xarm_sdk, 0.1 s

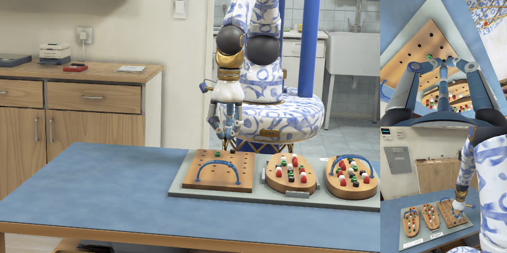R 412 -81 879, 1 0 -100, -39 92 0, 9, tips 0 -12 147, 11 7 146, -10 6 146. Base. Camera 1938 19 1269, -96 -13 -24, -14 99 3
arm.set_servo_cartesian([412.4, -81.1, 878.6, -179.8, 0.6, -157.2])
arm.set_gripper_position(53)
arm.move_thumb(0.0, -12.3, 146.5)
arm.move_index(11.4, 6.7, 146.2)
arm.move_middle(-10.2, 5.7, 146.1)
base.move(0.0, 0.0, 0.0)

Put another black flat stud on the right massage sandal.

arm.set_servo_cartesian([427.3, -37.5, 884.1, -180.0, 0.4, -156.2])
arm.set_gripper_position(0)
arm.move_thumb(0.0, -6.0, 143.3)
arm.move_index(2.7, 1.4, 141.6)
arm.move_middle(-2.8, 1.3, 141.8)
